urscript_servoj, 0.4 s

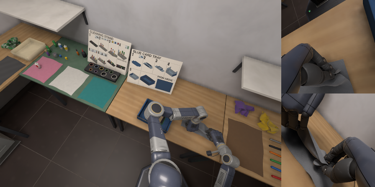R joints 68 -13 -71 115 12 -56 -30, 476 -83 43, 36 12 -92, 85 36 38, 0, tips 16 43 123, 22 56 126, 4 54 125, -12 50 122, -27 52 109. L joints 21 86 -101 80 95 -76 -109, 494 75 42, 51 6 -86, 83 25 51, 0, tips 15 -43 126, 21 -51 126, 4 -50 127, -13 -47 122, -28 -49 110. Torso joints 500. Base. Camera 61 334 1004, 48 15 -86, 37 -93 5
servoj([1.1855, -0.2355, -1.2311, 2.0141, 0.2044, -0.9733, -0.5186]) # right
rq_move(255) # right
set_thumb([0.016, 0.043, 0.123]) # right
set_index([0.022, 0.056, 0.126]) # right
set_middle([0.004, 0.054, 0.125]) # right
set_ring([-0.012, 0.050, 0.122]) # right
set_little([-0.027, 0.052, 0.109]) # right
servoj([0.3750, 1.4934, -1.7696, 1.4006, 1.6577, -1.3231, -1.8937]) # left
rq_move(255) # left
set_thumb([0.015, -0.043, 0.126]) # left
set_index([0.021, -0.051, 0.126]) # left
set_middle([0.004, -0.050, 0.127]) # left
set_ring([-0.013, -0.047, 0.122]) # left
set_little([-0.028, -0.049, 0.110]) # left
set_torso([0.500])
set_base([0.000, 0.000, 0.0000])

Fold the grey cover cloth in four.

servoj([1.1091, -0.3226, -1.1150, 2.0067, 0.1958, -0.9252, -0.5988]) # right
set_thumb([0.016, 0.050, 0.121]) # right
set_index([0.020, 0.050, 0.123]) # right
set_middle([0.004, 0.053, 0.124]) # right
set_ring([-0.012, 0.049, 0.122]) # right
servoj([0.3871, 1.4666, -1.7850, 1.4154, 1.6360, -1.3044, -1.9009]) # left
set_thumb([0.018, -0.071, 0.113]) # left
set_index([0.019, -0.035, 0.119]) # left
set_middle([0.005, -0.041, 0.122]) # left
